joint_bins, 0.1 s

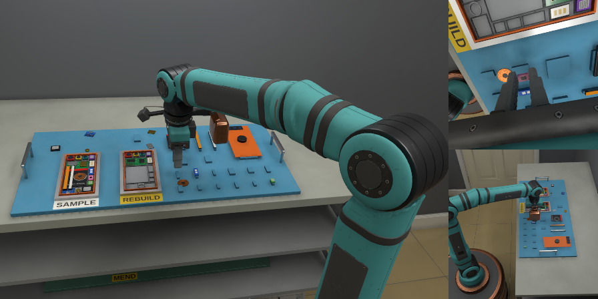R joints -31 -5 110 0 75 117, 523 274 60, 0 -1 -100, 100 7 0, 18. Camera -384 334 710, 82 -17 -55, -15 -99 8

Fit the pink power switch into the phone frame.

123 131 127 128 126 133 38
